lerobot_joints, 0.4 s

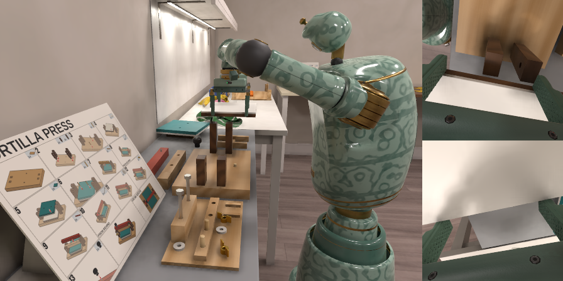R joints 129 46 -97 110 -113 122 112, 468 -216 183, 0 -6 -100, 100 -2 0, 110. L joints 127 10 -94 90 -106 115 130, 468 4 183, 0 6 -100, 100 -2 0, 110. Torso joints 226. Base. Camera 391 1069 397, 13 -95 -29, -99 -13 -1
{"right_j1.pos": 128.9, "right_j2.pos": 46.1, "right_j3.pos": -96.5, "right_j4.pos": 109.7, "right_j5.pos": -113.1, "right_j6.pos": 122.5, "right_j7.pos": 112.4, "right_grip.pos": 100, "left_j1.pos": 126.8, "left_j2.pos": 10.3, "left_j3.pos": -93.9, "left_j4.pos": 90.3, "left_j5.pos": -105.6, "left_j6.pos": 115.2, "left_j7.pos": 129.8, "left_grip.pos": 100, "t1.pos": 226.2, "forward.pos": 0.0, "left.pos": 0.0, "turn_left.pos": 0.0}

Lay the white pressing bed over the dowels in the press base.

{"right_j1.pos": 125.3, "right_j2.pos": 33.6, "right_j3.pos": -92.1, "right_j4.pos": 105.3, "right_j5.pos": -111.4, "right_j6.pos": 119.8, "right_j7.pos": 121.4, "right_grip.pos": 100, "left_j1.pos": 127.3, "left_j2.pos": 22.1, "left_j3.pos": -94.8, "left_j4.pos": 98.4, "left_j5.pos": -105.4, "left_j6.pos": 115.1, "left_j7.pos": 126.8, "left_grip.pos": 100, "t1.pos": 229.2, "forward.pos": 0.1, "left.pos": 0.0, "turn_left.pos": 0.0}
